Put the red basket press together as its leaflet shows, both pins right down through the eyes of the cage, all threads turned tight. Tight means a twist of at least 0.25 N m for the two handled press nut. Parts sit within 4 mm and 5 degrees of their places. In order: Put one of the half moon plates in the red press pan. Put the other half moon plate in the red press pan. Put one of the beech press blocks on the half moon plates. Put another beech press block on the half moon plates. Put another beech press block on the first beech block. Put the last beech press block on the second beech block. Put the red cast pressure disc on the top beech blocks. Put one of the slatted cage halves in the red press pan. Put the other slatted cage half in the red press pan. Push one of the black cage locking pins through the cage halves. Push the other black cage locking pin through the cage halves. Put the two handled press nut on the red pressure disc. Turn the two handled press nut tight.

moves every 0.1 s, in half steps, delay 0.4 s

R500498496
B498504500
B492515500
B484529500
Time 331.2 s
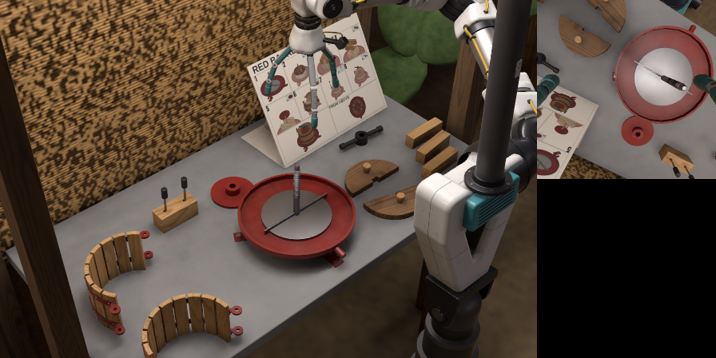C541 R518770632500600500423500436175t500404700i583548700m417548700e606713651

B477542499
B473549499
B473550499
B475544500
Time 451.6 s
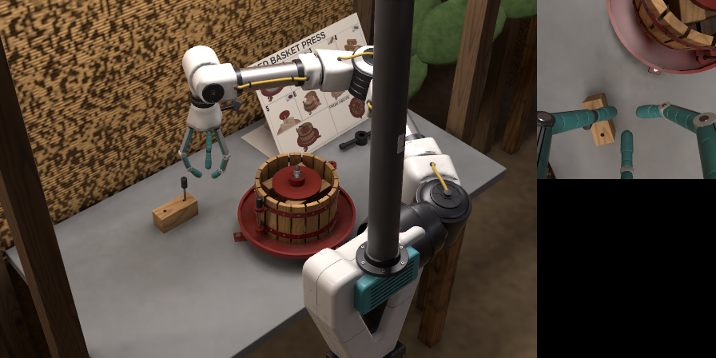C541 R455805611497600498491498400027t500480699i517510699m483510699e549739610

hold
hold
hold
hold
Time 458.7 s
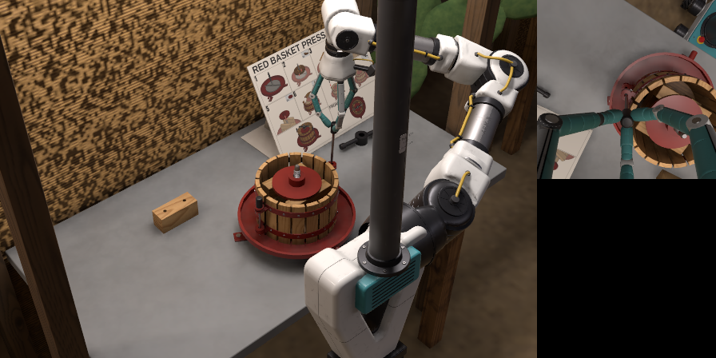C541 R534782623499600500423499436011t500488699i511506699m490506699e619737603

hold
hold
R500514498i486494495m513493495
R500532498
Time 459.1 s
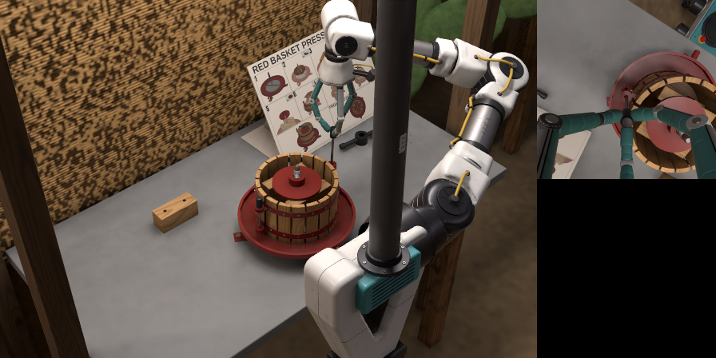C541 R534785623499600500423499436011t500488699i511506699m490506699e620738603

R500552498500500498500
R500562498
R500562498
R498558496
R500550496e508516497
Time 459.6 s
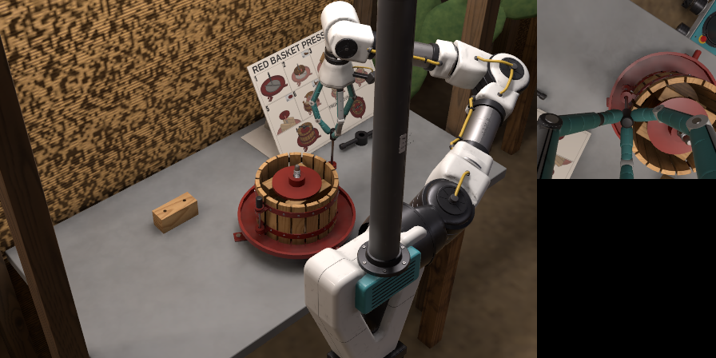C541 R534787623499600500423499436011t500488699i511507699m490506699e620739603

R500546496e508514497
R500542496e510508495
R500536498e506508497
R500522498e508510497
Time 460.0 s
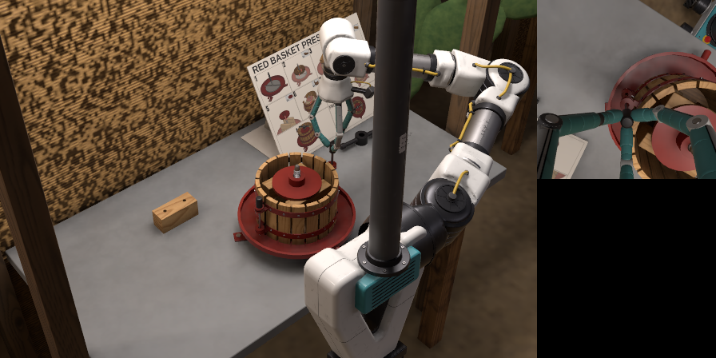C541 R534798624500600499423500436011t500489699i510507699m490506699e621743603

hold
R500502496
hold
hold
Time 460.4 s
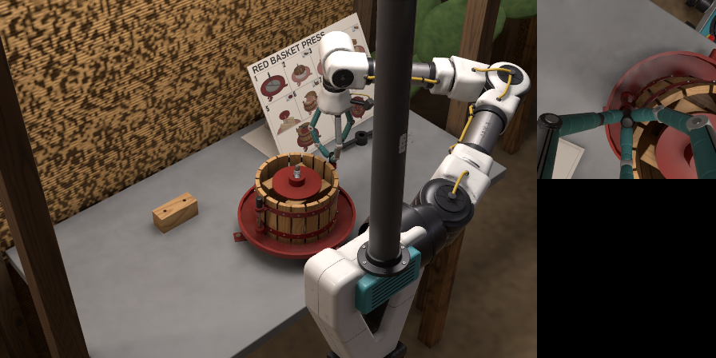C541 R534806624500600499423500436011t500489699i510507699m490506699e622744603

Rt500504499i493496498m507497498
R500502496500500498500t500501500i500500501m500500501
Rt500499500i501501500m499500500
Rt500498500i501501500m499501500
Rt500498500i501501499m499501499
Rt500497500i502501500m498501500
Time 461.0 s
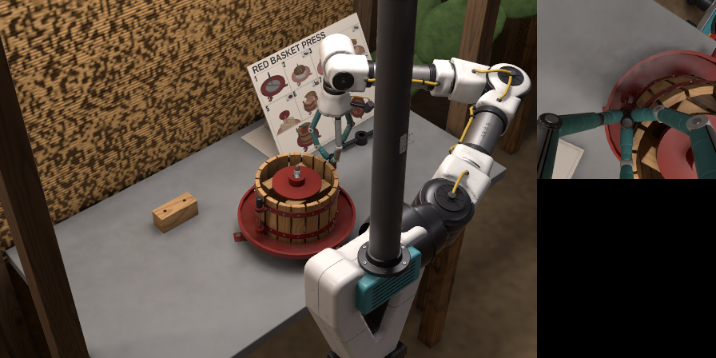C541 R534807624500600500423500436011t500488699i511507699m490506699e623745603

R500496498t500491500i507504500m492505500
Rt500486500i512506500m487507500
Rt500487501i512506500m488507500
hold
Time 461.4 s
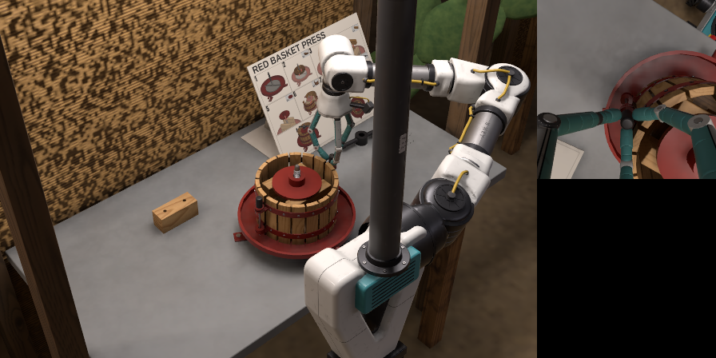C541 R534807624501600499423500436016t500486699i512508699m488507700e622745603

Ri504503500m497502500
Rt500499500m498502500
R498486496
R498468496i502503501
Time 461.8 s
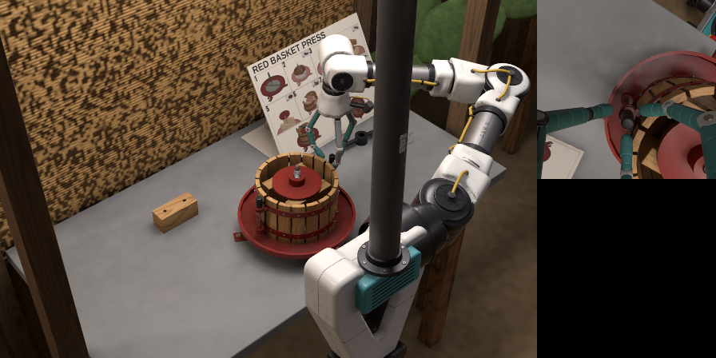C541 R534807624501600499423500436041t500472699i523513699m477513699e622745603

R504454504500504500500
R516454519500512500500i500501500
R532472543500524500500i499499500
R546496570500540500500m500499500
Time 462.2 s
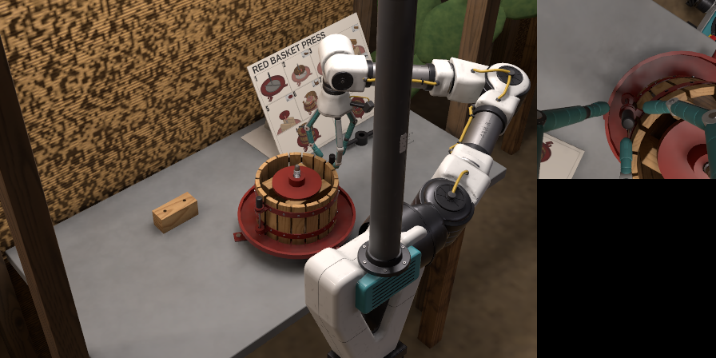C541 R534806624501600499423500436048t500470700i527515699m473515699e622745603

R554518594500556500500
R556536606502568500500
R552548610502576500500e508516495
R546556608502578500500e498512502
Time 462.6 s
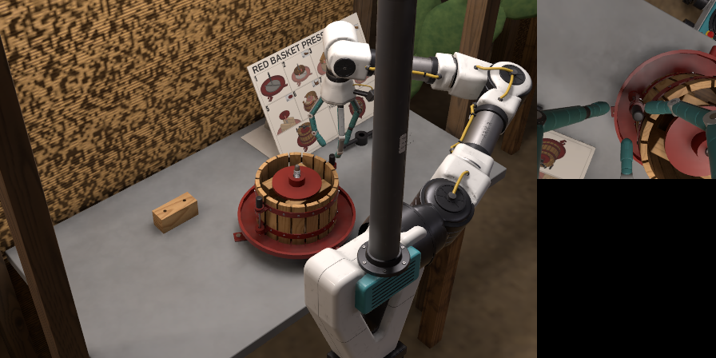C541 R537800628500600499418500442049t500469700i527516700m473516699e623744603

R540560609502580500500e487508509
R538562609502580500500
R538562607504582500500
R538562607504582500500
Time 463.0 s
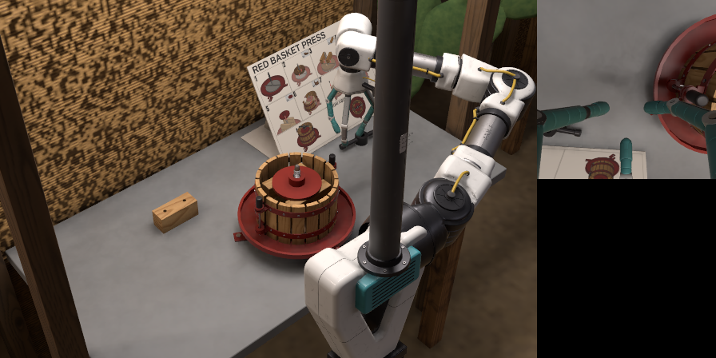C541 R546807646500600499402500478049t500469700i527516700m473515699e625747602

R536562607504582498500
R536560609502582498500
R533558605502578500500
R533554597504572500500e434514528
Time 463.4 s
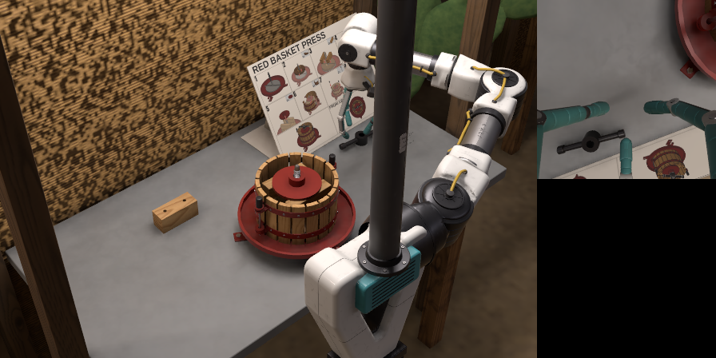C541 R552817665500600499403500524049t500469700i527515700m473515699e622748604

R527548580504558500500e436516526
R519542557504542500500e447512519
R511532531502524500500
R505518512
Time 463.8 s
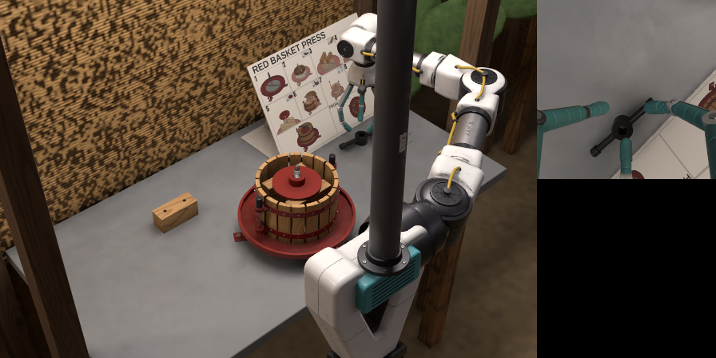C541 R558828683500600498425501566049t500469700i527515700m473515699e613751608

R502506500502504500500
hold
hold
hold
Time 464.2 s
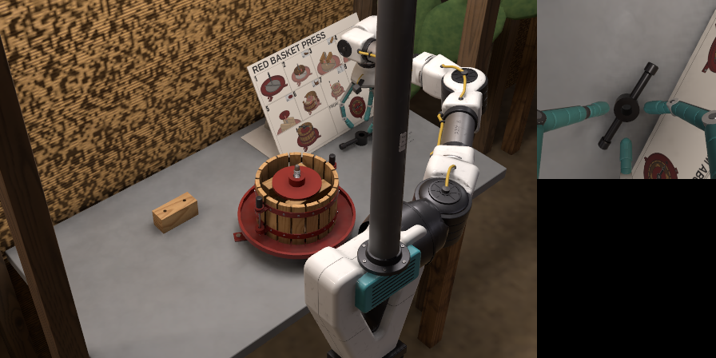C541 R561836693500600499442500582049t500469700i527515700m473515699e605752611

hold
hold
hold
R497494494
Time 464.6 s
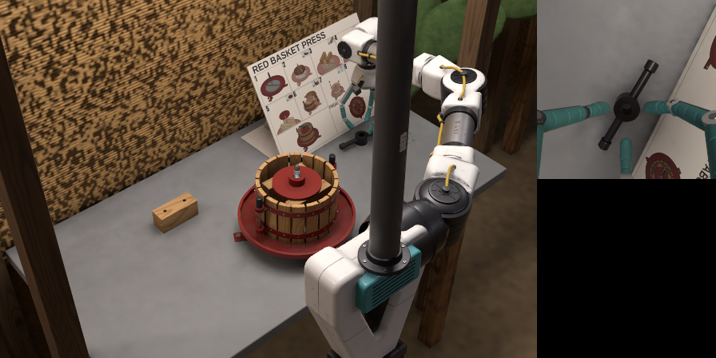C541 R561836694500600500443500582049t500469700i527515700m473515699e604753611

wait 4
R499518494
R499538492
R499554492
R499552494
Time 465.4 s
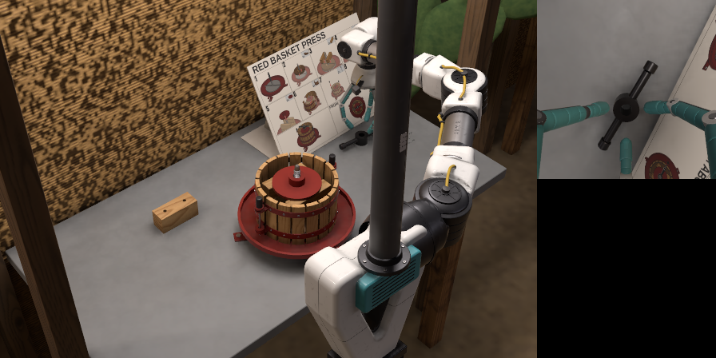C541 R561836693500600500443500582049t500469700i527515700m473515699e604753611

R500534496
R500516496
hold
hold
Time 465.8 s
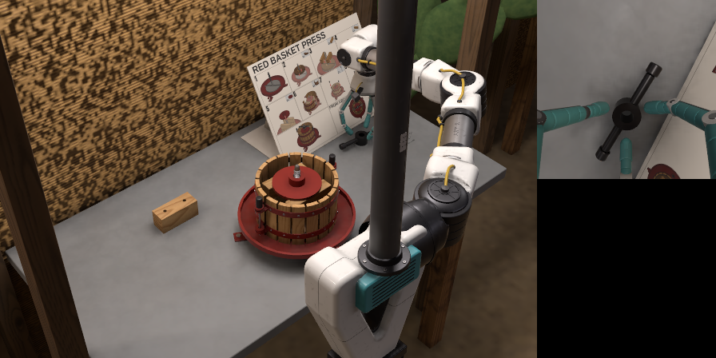C541 R561843693500600500443500582049t500469700i527515700m473515699e604755611

hold
Rt500506500i495497500m505498500
Rm509495500
Rt500505500i495497500m504498500
Rt500505500i495497500m504498500
Rt500507498i492495498m507496498
